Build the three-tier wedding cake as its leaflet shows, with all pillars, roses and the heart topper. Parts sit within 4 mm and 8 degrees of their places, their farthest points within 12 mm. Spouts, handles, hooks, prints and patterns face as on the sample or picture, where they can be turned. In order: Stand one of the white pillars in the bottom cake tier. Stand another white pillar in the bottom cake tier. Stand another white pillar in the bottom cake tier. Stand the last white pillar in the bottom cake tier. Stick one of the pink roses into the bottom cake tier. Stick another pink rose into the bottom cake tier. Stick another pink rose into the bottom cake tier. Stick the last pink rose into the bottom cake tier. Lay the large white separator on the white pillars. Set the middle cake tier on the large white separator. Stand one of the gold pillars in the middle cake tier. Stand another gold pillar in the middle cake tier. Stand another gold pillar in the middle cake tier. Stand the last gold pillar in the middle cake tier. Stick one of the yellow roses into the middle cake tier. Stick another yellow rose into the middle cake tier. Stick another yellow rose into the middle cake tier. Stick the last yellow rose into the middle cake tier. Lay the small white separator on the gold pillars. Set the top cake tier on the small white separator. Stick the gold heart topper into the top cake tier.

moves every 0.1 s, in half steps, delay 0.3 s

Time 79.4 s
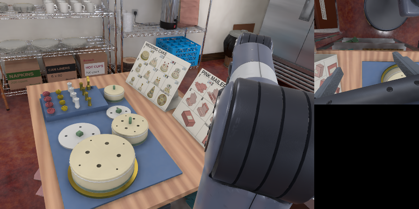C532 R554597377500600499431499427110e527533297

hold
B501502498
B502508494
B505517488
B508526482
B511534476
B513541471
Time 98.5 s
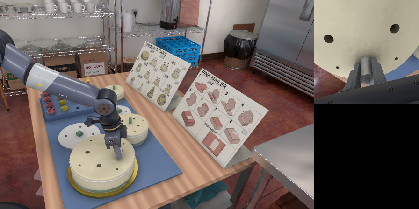C532 R477658414518598502490500600023e390561402

R496520497
R496508497
R496504497
hold
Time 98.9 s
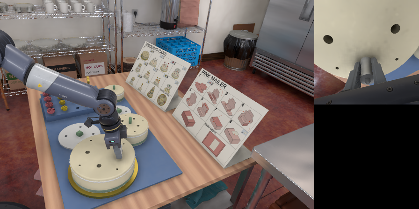C532 R477659414518598502490500600023e391561402

hold
R496504497500500500512
hold
hold
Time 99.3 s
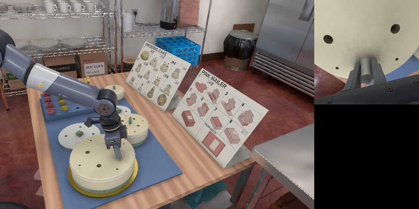C532 R477659414518598502490500600023e390561402

hold
R498492496
R500474496
R500452496
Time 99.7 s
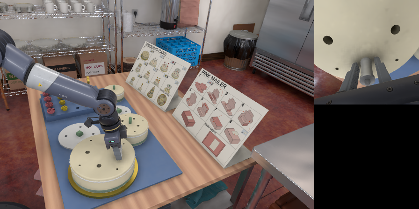C532 R477659414518598502490500600035e390561402

R498434496
R493432503
R486446513
R474466534501496502500
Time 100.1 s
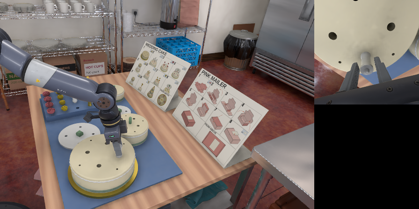C532 R477651414518598502490500600035e388559402

R457486558501492502500
R443500576500486500500
R440506582500480500500
R437510586500476500500
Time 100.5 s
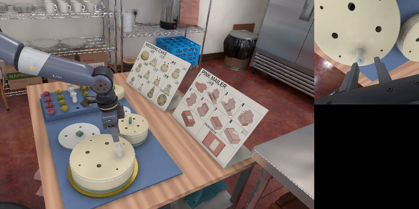C532 R473641420517598502488500599035e383554403

R437512586500474500500
R436512584501474502500
R438512583501476502500
R437510586502476499500
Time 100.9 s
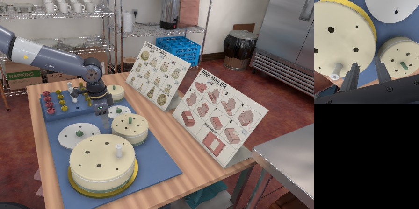C532 R460642439517598504473501596035e375549410

R435510587502474499500
R438510583501474502500
R439510585501474502500
R437510586501474502500
